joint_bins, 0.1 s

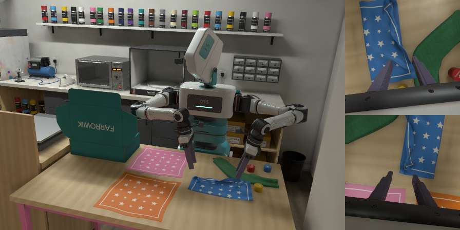R joints 85 20 -78 90 -89 86 -21, 471 11 80, -1 27 -96, 100 1 0, 55. L joints 99 59 -99 101 -74 77 -49, 464 239 70, 1 -28 -96, -100 -1 -1, 55. Torso joints 318. Base. Camera 1704 224 747, -92 -24 -32, -27 96 4

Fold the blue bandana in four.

128 128 128 128 128 128 128 109 127 126 128 130 126 125 132 95 128 128 128 128
